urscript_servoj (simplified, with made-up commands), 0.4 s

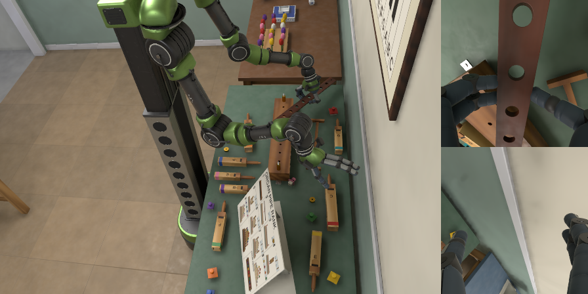R joints 20 11 109 -2 -103 -3, 620 -421 418, 79 -29 -55, 53 -13 84, 126, tips 0 -75 146, 12 74 147, -12 74 147. L joints 15 13 58 32 -59 116, 513 296 84, -19 2 -98, 78 -60 -16, 34, tips 0 26 128, 12 -26 130, -12 -26 130. Torso joints 838. Base. Camera 492 -1175 1481, -21 62 -76, 98 15 -14
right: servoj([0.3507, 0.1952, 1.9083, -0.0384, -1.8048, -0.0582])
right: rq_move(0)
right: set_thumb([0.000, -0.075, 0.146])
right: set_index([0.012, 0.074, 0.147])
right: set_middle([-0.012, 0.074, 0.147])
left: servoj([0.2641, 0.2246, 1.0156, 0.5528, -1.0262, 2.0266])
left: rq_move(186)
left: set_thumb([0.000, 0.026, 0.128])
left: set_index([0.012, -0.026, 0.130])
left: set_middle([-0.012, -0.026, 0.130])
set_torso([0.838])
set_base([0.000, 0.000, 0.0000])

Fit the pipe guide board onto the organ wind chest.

left: servoj([0.1930, 0.1789, 1.1374, 0.4932, -1.3742, 1.7005])
left: rq_move(217)
left: set_thumb([0.000, 0.011, 0.122])
left: set_index([0.012, -0.014, 0.125])
left: set_middle([-0.012, -0.014, 0.125])
set_base([0.000, 0.000, -0.0001])
